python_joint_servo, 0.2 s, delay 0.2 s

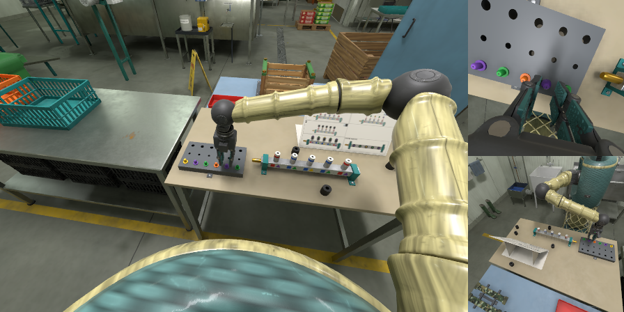R joints 101 18 74 109 96 75 -91, 610 118 54, 0 0 -100, 0 -100 0, 28. Torso joints 643. Base. Camera 128 12 620, 66 10 -74, 15 -99 0
arm.servo_j([1.761, 0.311, 1.294, 1.909, 1.676, 1.305, -1.580])
arm.gripper.move(0.028)
torso.move(0.643)
base.move(0.000, 0.000, 0.000)

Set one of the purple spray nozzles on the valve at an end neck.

arm.servo_j([1.751, 0.309, 1.286, 1.907, 1.663, 1.293, -1.579])
